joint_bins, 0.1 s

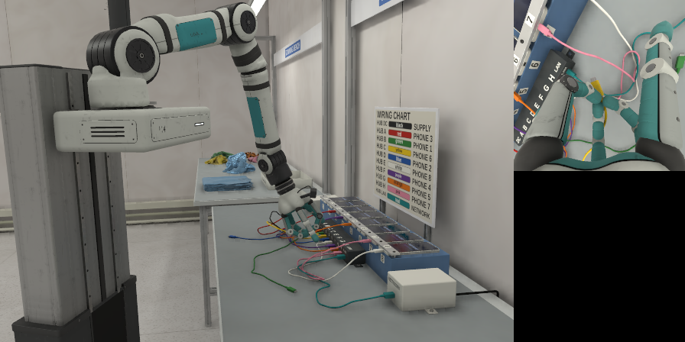R joints -65 67 98 -84 24 -36, 376 450 962, 45 2 -89, -89 -4 -45, 5, tips 0 -8 130, 101 -33 139, 9 9 133, -8 8 133, -99 -32 140. Torso joints 994. Base. Camera 578 -819 1366, -27 95 -16, 96 27 -3

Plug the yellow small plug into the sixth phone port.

129 129 124 129 127 118 0 128 128 128 128 128 128 128 128 128 128 128 128 128 128 127 128 128 128 128
